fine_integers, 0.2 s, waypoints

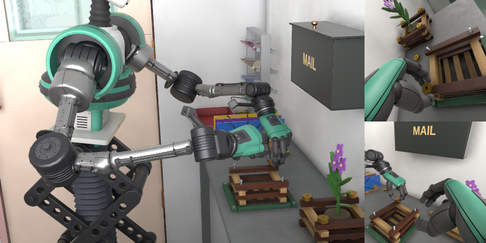R 454 -297 212, 7 70 -71, 84 34 43, 32, tips 15 23 125, 24 71 126, 6 70 125, -10 40 66, -22 39 59. L 547 -49 88, 0 1 -100, -47 88 1, 23, tips 16 -29 124, 24 -68 125, 7 -68 125, -10 -42 56, -22 -42 51. Base. Camera 402 -1432 641, -8 95 -29, 100 7 -4
45425,-29667,21228,-12998,-23082,-10053,3241,1465,2316,12460,2390,7088,12588,609,7025,12528,-1002,4014,6599,-2155,3897,5943,54721,-4935,8833,-7598,30463,93,2348,1559,-2921,12416,2397,-6756,12481,661,-6782,12513,-980,-4243,5632,-2199,-4194,5096,0,0,0

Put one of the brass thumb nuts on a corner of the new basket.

45433,-29636,21232,-12998,-23053,-9980,3255,1477,2324,12461,2386,7113,12586,605,6980,12526,-1004,3996,6530,-2133,3893,5948,54820,-5029,8837,-14005,28126,86,2469,1592,-2759,12418,2392,-6769,12479,659,-6807,12514,-995,-4186,5676,-2134,-4118,5141,-34,-31,-1
